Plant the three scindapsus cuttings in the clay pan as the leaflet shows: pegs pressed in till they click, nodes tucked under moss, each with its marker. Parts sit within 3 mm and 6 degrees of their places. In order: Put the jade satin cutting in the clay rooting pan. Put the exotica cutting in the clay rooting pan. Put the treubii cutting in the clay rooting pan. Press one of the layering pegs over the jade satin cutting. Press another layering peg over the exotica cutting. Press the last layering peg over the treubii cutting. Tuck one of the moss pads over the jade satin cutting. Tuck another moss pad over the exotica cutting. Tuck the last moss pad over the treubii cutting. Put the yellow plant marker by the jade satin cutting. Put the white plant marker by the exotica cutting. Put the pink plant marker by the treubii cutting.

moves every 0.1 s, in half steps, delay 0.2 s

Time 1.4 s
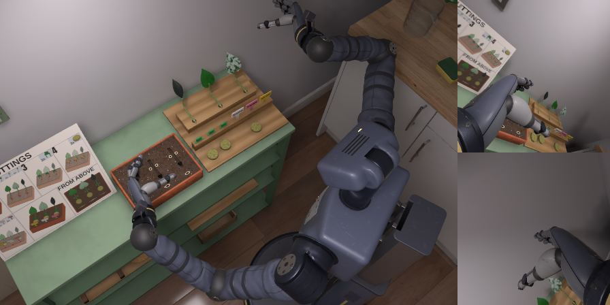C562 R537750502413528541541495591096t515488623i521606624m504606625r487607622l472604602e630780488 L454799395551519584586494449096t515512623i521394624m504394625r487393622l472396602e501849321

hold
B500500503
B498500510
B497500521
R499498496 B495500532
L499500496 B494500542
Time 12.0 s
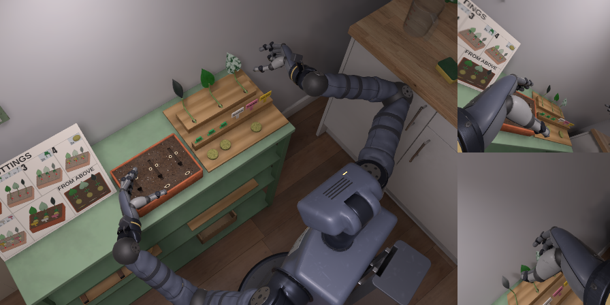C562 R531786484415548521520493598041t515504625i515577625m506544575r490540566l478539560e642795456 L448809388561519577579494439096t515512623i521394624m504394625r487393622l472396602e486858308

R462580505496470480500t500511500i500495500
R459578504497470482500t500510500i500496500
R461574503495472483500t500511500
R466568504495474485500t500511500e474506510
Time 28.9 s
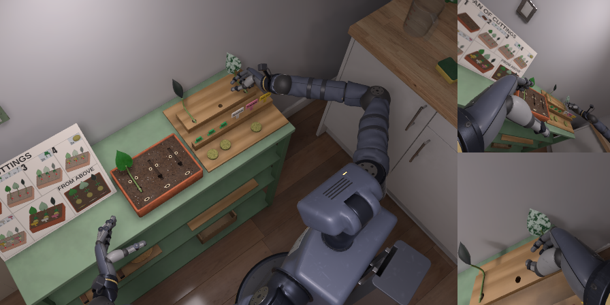C562 R518848511418556488496515599009t515530624i516564625m506544574r490540566l478539559e631804459 L436809349561519577579495439096t515512623i521394624m504394625r487393622l472396602e481857288

R523500556502500501500e487490506
R503498539
R497500518
hold
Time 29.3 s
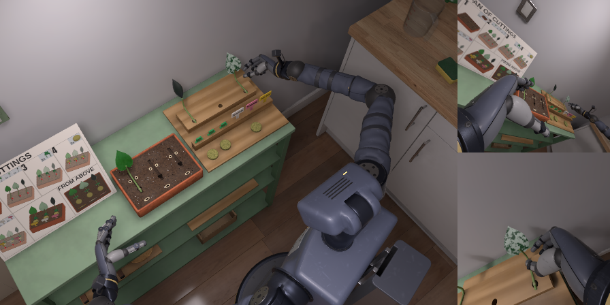C562 R526848525417555488495514599009t515530624i516564625m506544574r490540566l478539559e629802460 L436809349561519577579494439096t515512623i521394624m504394625r487393622l472396602e481857288

R500500500
hold
hold
R487510498
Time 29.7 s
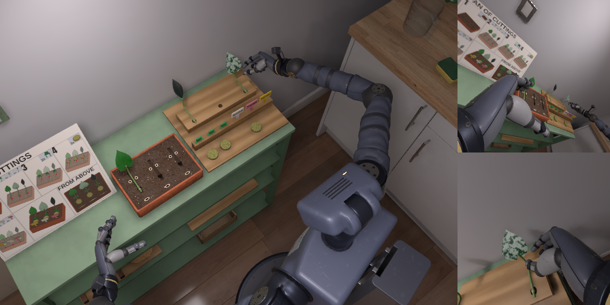C562 R525848526417555489495514599009t515530624i516564625m506544574r490540566l478539559e629802460 L436809349561519577579495439096t515512623i521394624m504394625r487393622l472396602e481857288

R474518496499502498500
R469522495
R472520496
R474518497
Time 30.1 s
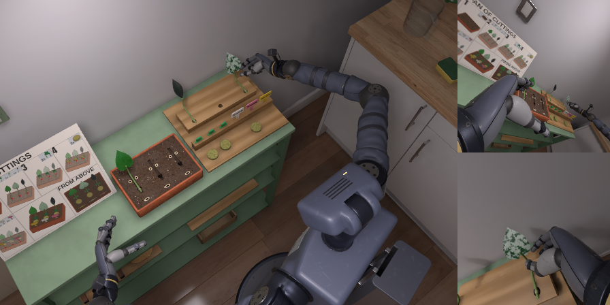C562 R522851526418556489496514599009t515530624i516564625m506544574r490540566l478539559e626803461 L436809349561519577579494439096t515512623i521394624m504394625r487393622l472396602e481857288

R479514498
R489508497
hold
hold
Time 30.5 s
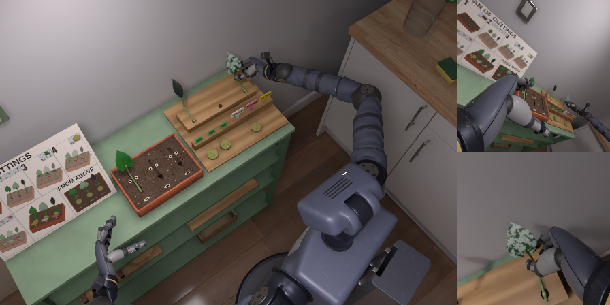C562 R516855525418556489496514599009t515530624i516564625m506544574r490540566l478539559e621805462 L436809349561519577579494439096t515512623i521394624m504394625r487393622l472396602e481857288

hold
Rt500504500i500496500
hold
Rt500504500i500496500
Rt499504500i500496500
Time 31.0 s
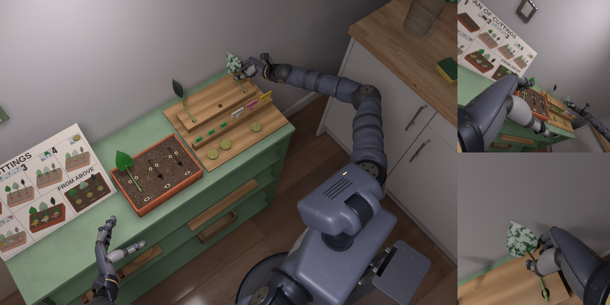C562 R516855525418556489496514599008t515530624i516564625m506544574r490540566l478539559e621805462 L436809349561519577579494439096t515512623i521394624m504394625r487393622l472396602e481857288

Ri500496500
Rt500504500i501496500
Rt500504500i500495500
Rt500504500i500496500
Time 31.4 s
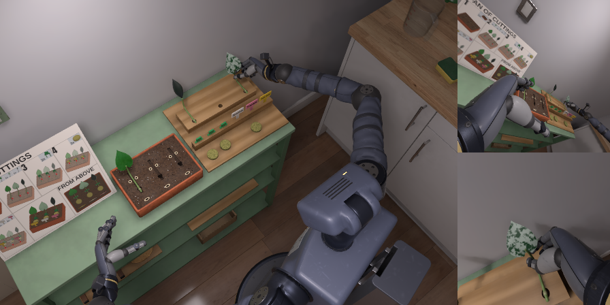C562 R516855525418556489496514599001t515535624i516558625m506544574r490540566l478539559e621805462 L436809349561519577579494439096t515512623i521394624m504394625r487393622l472396602e481857288

Rt500504500i500495500
Rt501503499i501497499
Rt501507498i501493497m500500498r500500497l501500498
Rt501507497i501492496m500500497
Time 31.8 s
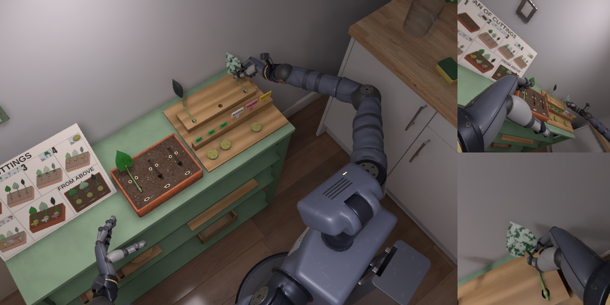C562 R516855525418556489496514599000t515538625i516555626m506544574r490540566l478539559e621805462 L436809349561519577579494439096t515512623i521394624m504394625r487393622l472396602e481857288

Rt501509497i502491497m500500497r500500497l501501497
Rm500500497r500500497
Ri501492498m500500497r500500497l501500498
Rm500500497r500500497l500500498
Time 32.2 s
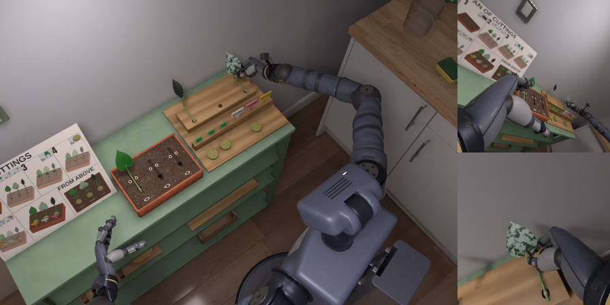C562 R516855525418556489496514599000t515538624i516554625m507544571r490540563l479539557e621805462 L436809349561519577579494439096t515512623i521394624m504394625r487393622l472396602e481857288

hold
R500490500m500500497r500500497l500500498
R500474500
R500456500m500500497r500501498l500501498
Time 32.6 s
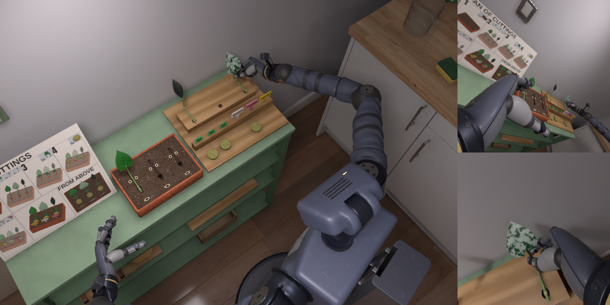C562 R516855525418556489496514599000t515539624i516554626m507544568r490540560l479540554e621805462 L436809349561519577579494439096t515512623i521394624m504394625r487393622l472396602e481857288

R500448500
R493450492
R481458479m500501499r499501499l500501499
R464468459
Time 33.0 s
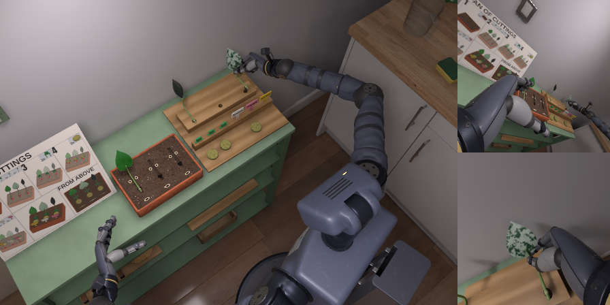C562 R516847525418556489497514599000t515539624i516554626m507544565r490541558l479540552e622803462 L436809349561519577579494439096t515512623i521394624m504394625r487393622l472396602e481857288

R447474437499500498500e483490505
R437478423i501491497r500501499
R434478420499500498500
R433482418498500499500
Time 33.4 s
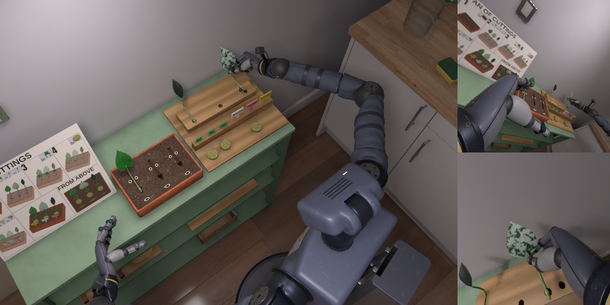C562 R509839517418556489497514599000t515539624i516554626m507545564r490541557l478541552e621801462 L436809349561519577579495439096t515512623i521394624m504394625r487393622l472396602e481857288

R433488418497500497500
R433492418e447502504
R431496419499500498500e440502502
R431498419499500498500e435508499
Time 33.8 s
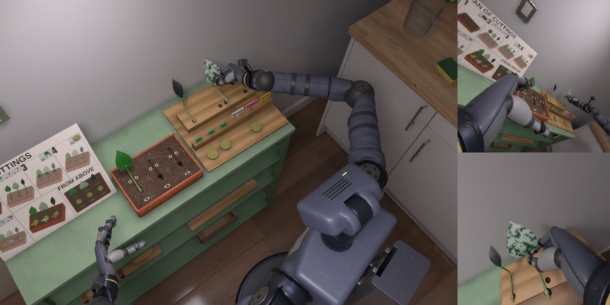C562 R493835497419558489497516599000t515538624i516554626m507545564r490542556l478541551e610802463 L436809349561519577579494439096t515512623i521394624m504394625r487393622l472396602e481857288

R433502418e430508496
R433502418499500498500e427504493
R433500418499500496500
R433500418
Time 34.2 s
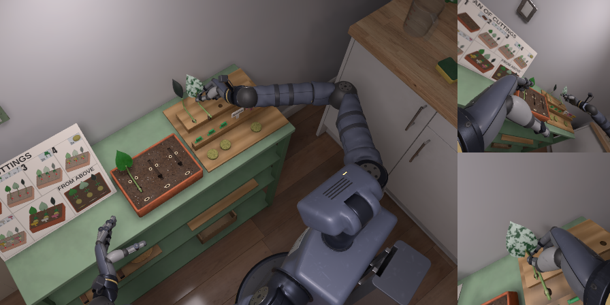C562 R478835479420559489498516599000t515538624i516554626m507545564r490542556l478541551e595803463 L436809349561519577579494439096t515512623i521394624m504394625r487393622l472396602e481857288

R431504419498500499500
R431508419e417504473
R433510418499502498500e415500468
R435512417499502498500e415504461
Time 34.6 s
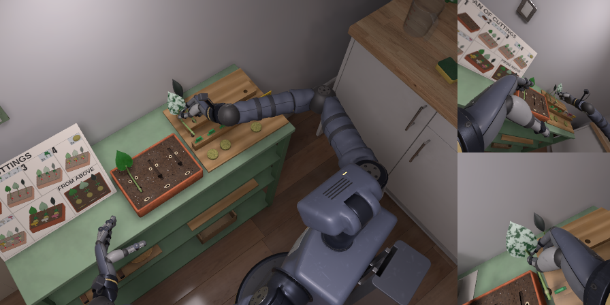C562 R463836461421560488498518598000t515538624i516554626m507545564r490542556l478541551e577805458 L436809349561519577579494439096t515512623i521394624m504394625r487393622l472396602e481857288

R436516419499500498500
R437518425499500498500
R444518432
R456516444499500498500e448502459
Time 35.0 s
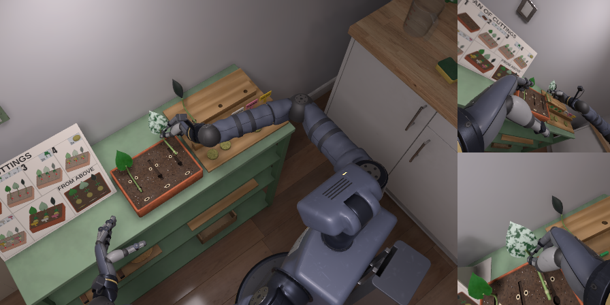C562 R448839443422561488499518598000t515538624i516554626m507545564r490542556l478541551e560807449 L436809349561519577579494439096t515512623i521394624m504394625r487393622l472396602e481857288

R469512461
R483504478
hold
R500500500
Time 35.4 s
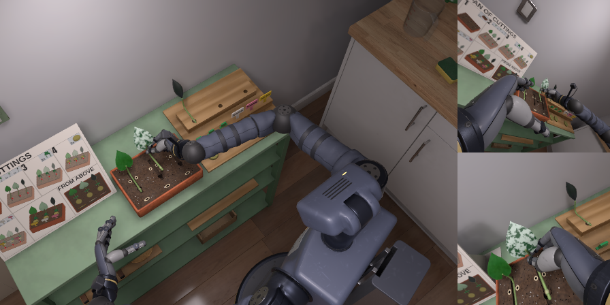C562 R439842432422562488499518598000t515538624i516554626m507545564r490542556l478541551e551808442 L436809349561519577579494439096t515512623i521394624m504394625r487393622l472396602e481857288

hold
hold
hold
R502512499502504501500
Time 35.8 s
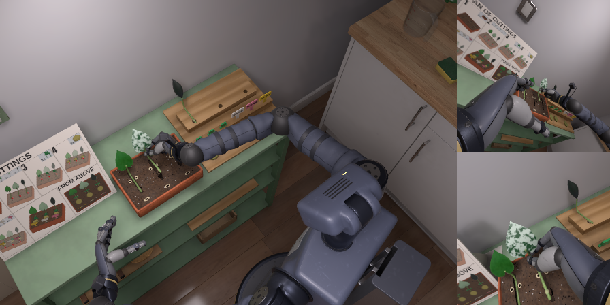C562 R439842432422562488499518598000t515538624i516554626m507545564r490542556l478541551e551808441 L436809349561519577579494439096t515512623i521394624m504394625r487393622l472396602e481857288

R502526499505508503500
R501530498505506503500
R500526500
R500524500
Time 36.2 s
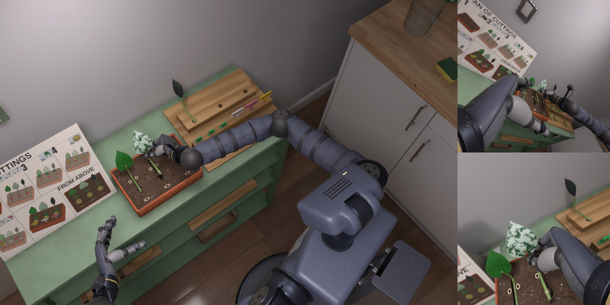C562 R439846432421561493503515599000t515538624i516554626m507545564r490542556l478541551e550811440 L436809349561519577579494439096t515512623i521394624m504394625r487393622l472396602e481857288

R500520500
R500512500
hold
hold
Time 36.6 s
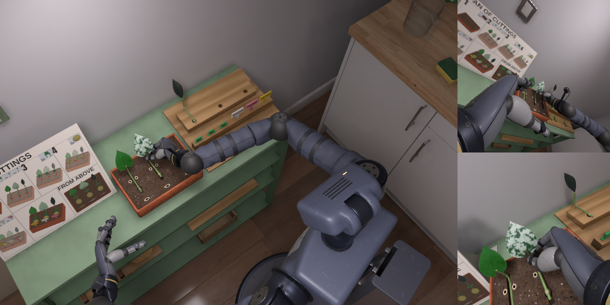C562 R439850432421561493503515599000t515538624i516554626m507545564r490542556l478541551e550813439 L436809349561519577579494439096t515512623i521394624m504394625r487393622l472396602e481857288

hold
hold
R502504499
R502510499
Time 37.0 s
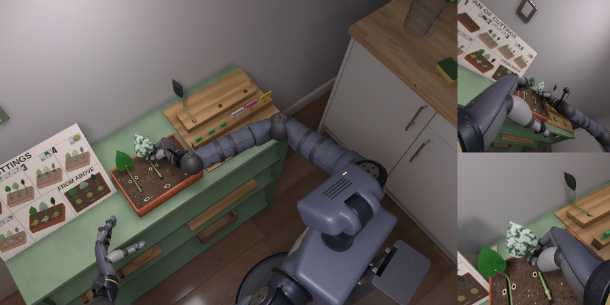C562 R439851432421561493503515599000t515538624i516554626m507545564r490542556l478541551e550814439 L436809349561519577579494439096t515512623i521394624m504394625r487393622l472396602e481857288

R502514501
R501512502
R500506500e498498499
Rt501506499i501493498e496494499
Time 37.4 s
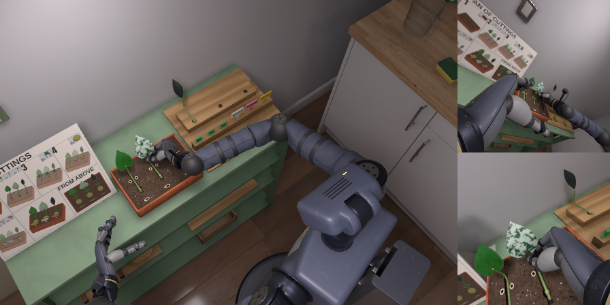C562 R439853432421561493503515599000t515538624i516554626m507545564r490542556l478541551e551815439 L436809349561519577579494439096t515512623i521394624m504394625r487393622l472396602e481857288

Rt500502499i500498499
Rt500499500i500501500
Rt500498500i500502500
Rt500497500i499503500
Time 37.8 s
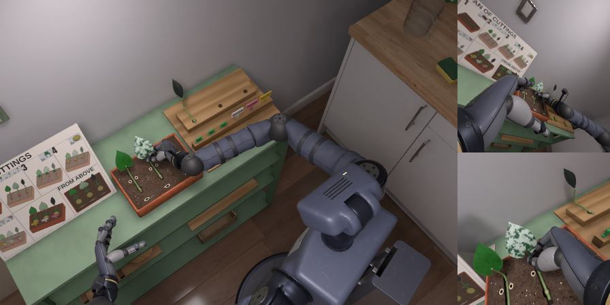C562 R439853432421561493503515599000t515537624i516555626m507545564r490542556l478541551e550814439 L436809349561519577579494439096t515512623i521394624m504394625r487393622l472396602e481857288

Rt500496500i499504500
Rt500493500i499509500m500501503r500499502l500499501
Rt500495500i499507500m500499507r500498506l501498505
Rm500499505r500500505
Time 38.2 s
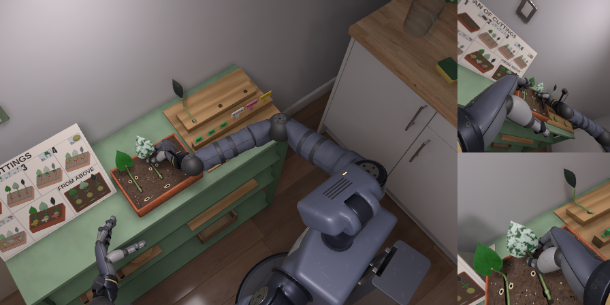C562 R439853432421561493503515599002t515534624i516558626m507545564r490542556l478541551e550814439 L436809349561519577579494439096t515512623i521394624m504394625r487393622l472396602e481857288

Rm500500503r500499503l500499503
Rm500500502r500500502l500500502
Rr500500502l500500502
Rm499500502r500500502
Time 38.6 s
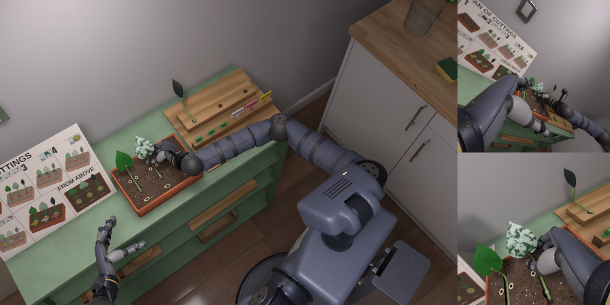C562 R439853432421561493503515599009t515530624i515564626m507544570r490541562l478539556e550814439 L436809349561519577579494439096t515512623i521394624m504394625r487393622l472396602e481857288

Rm499500502r500500502l500500502
Rr500500502
Rm500500502r500500502
Rl501500501
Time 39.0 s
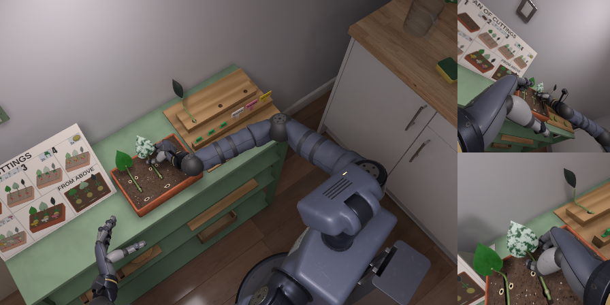C562 R439853432421561493503515599009t515530624i515564626m506544572r490541564l478539558e550814439 L436809349561519577579494439096t515512623i521394624m504394625r487393622l472396602e481857288

hold
Rm500500501
hold
hold
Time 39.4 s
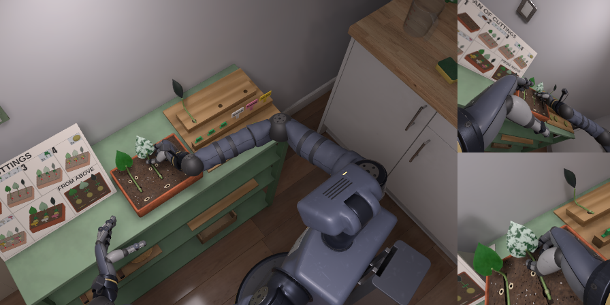C562 R439853432421561493503515599009t515530624i515564626m506544574r490541566l479539559e550814439 L436809349561519577579494439096t515512623i521394624m504394625r487393622l472396602e481857288

hold
hold
R517492501
R532482503
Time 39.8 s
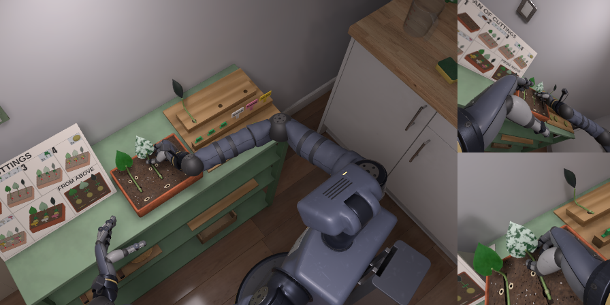C562 R439853432421561493503515599009t515530624i515564626m506544574r490541566l479539559e550814439 L436809349561519577579494439096t515512623i521394624m504394625r487393622l472396602e481857288

R544474506
R547474509
R544484526e540486534
R537492547501500502500e544486535
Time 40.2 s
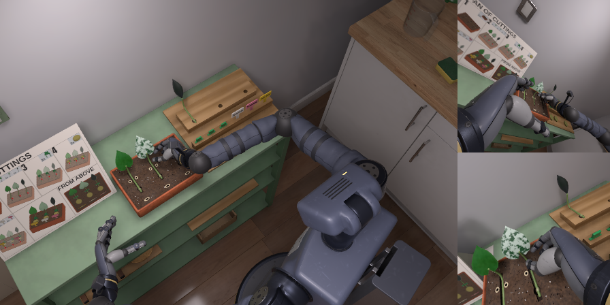C562 R446849433421561493503515599009t515530624i515564626m506544574r490541566l479539560e555813443 L436809349561519577579494439096t515512623i521394624m504394625r487393622l472396602e481857288

R541498571501498502500
R546500588501496502500
R551502593501496504500e577494539
R554502594501498504500e578492535
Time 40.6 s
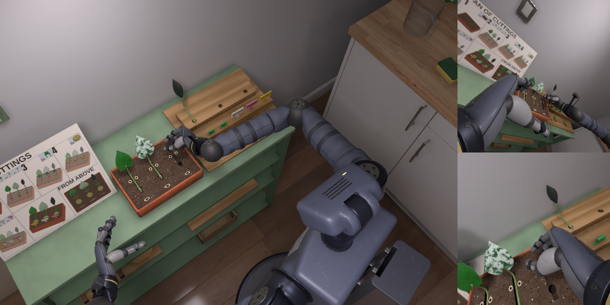C562 R455848445420560493502515599009t515530624i515564626m506544574r490541566l479539560e565811451 L436809349561518577579494439096t515512623i521394624m504394625r487393622l472396602e481857288

R553502592499498504500e580492530
R553502592499498504500e574492523
R554502594501496504500e570494518
R551502593501496504500e563492514
